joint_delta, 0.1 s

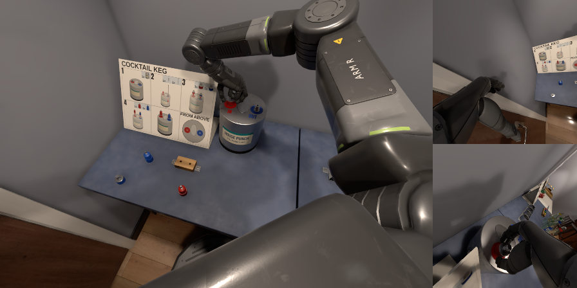R joints 101 26 -119 72 92 -104 154, 516 -284 215, 0 0 -100, -40 -92 0, 34, tips 15 22 124, 24 70 125, 6 71 125, -10 43 57, -22 42 52. L joints 9 127 29 99 122 -82 25, 345 355 611, 0 0 -100, -100 0 0, 96, tips 15 12 123, 21 -106 124, 4 -106 125, -13 -107 122, -28 -104 102. Torso joints 378. Base. Head -23 54. Camera 60 -28 660, 53 -23 -81, -40 -92 0

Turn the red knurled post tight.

R546556466659378599340504t500498500i500502500m500502500r500499505l501498504 L500501500500500500500500 B500500500
